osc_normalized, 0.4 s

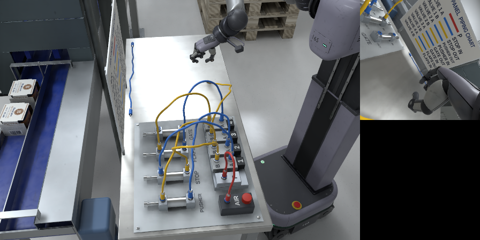R 454 -208 151, 5 -16 -99, 97 -24 9, 14, tips 14 21 90, 14 58 92, 6 37 62, -8 34 55. Base. Camera 939 657 893, -29 -62 -73, -91 42 -1

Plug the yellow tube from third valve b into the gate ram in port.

[-0.240, -0.289, -0.266, 0.116, 0.058, -0.169, 0.65, 0.000, 0.000, 0.000, 0.000, 0.000, 0.000, 0.000, 0.000, 0.000, 0.000, 0.000, 0.000, 0.000, 0.000, 0.000]
